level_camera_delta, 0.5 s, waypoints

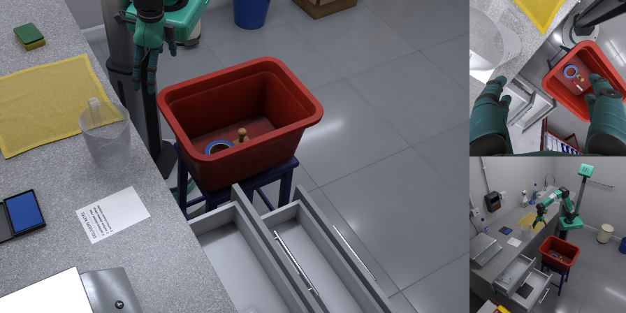R -154 792 930, 0 100 0, 28 0 96, 126, tips 18 -74 147, 18 74 147, -18 74 147, -18 -74 147. Camera 1911, 4 77 64, 100 -5 0

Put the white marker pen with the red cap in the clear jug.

R500587500
